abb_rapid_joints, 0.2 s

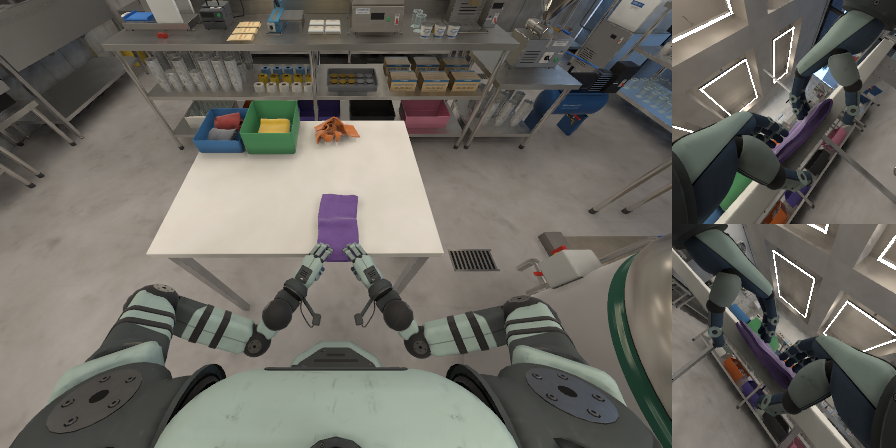R joints 40 41 65 119 -71 19 -152, 408 -42 797, 65 38 -66, 57 32 75, 55, tips 12 5 104, 18 73 105, 3 74 105, -11 74 102. L joints 46 38 57 118 -75 22 -151, 407 31 798, 64 -38 -66, -58 33 -75, 56, tips 13 -5 105, 17 -73 106, 3 -73 105, -11 -74 102. Torso joints 688. Base. Head 0 56. Camera 124 0 1409, 56 0 -83, 0 -100 0
T_ROB_R: MoveAbsJ [40.0,41.4,64.7,118.8,-70.6,18.9,-151.8], vmax, fine, tool0;
T_ROB_R: g_MoveTo 55.3;
T_ROB_R: Set_thumb [12.3,5.5,104.4];
T_ROB_R: Set_index [18.0,73.1,105.2];
T_ROB_R: Set_middle [3.0,73.7,105.5];
T_ROB_R: Set_ring [-10.6,74.0,102.1];
T_ROB_L: MoveAbsJ [45.6,37.7,57.4,118.4,-75.5,22.3,-151.2], vmax, fine, tool0;
T_ROB_L: g_MoveTo 55.7;
T_ROB_L: Set_thumb [12.7,-5.0,104.6];
T_ROB_L: Set_index [17.3,-73.1,105.7];
T_ROB_L: Set_middle [3.5,-73.4,105.4];
T_ROB_L: Set_ring [-10.7,-74.1,102.1];
Set_torso [688.0];
Set_base [0.0,0.0,0.0];
Set_head [0.0,55.9];

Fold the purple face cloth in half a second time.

T_ROB_R: MoveAbsJ [40.6,41.5,65.0,118.4,-69.8,20.0,-150.8], vmax, fine, tool0;
T_ROB_R: g_MoveTo 55.4;
T_ROB_R: Set_thumb [12.4,5.8,104.4];
T_ROB_R: Set_index [17.9,72.8,105.2];
T_ROB_R: Set_middle [3.0,73.9,105.5];
T_ROB_R: Set_ring [-10.6,74.1,102.1];
T_ROB_L: MoveAbsJ [44.3,38.1,60.0,117.7,-73.6,22.2,-150.8], vmax, fine, tool0;
T_ROB_L: Set_thumb [12.8,-4.7,104.6];
T_ROB_L: Set_index [18.1,-73.6,105.9];
T_ROB_L: Set_middle [3.5,-72.9,105.4];
T_ROB_L: Set_ring [-10.7,-73.9,102.1];
Set_base [-0.1,0.0,0.0];
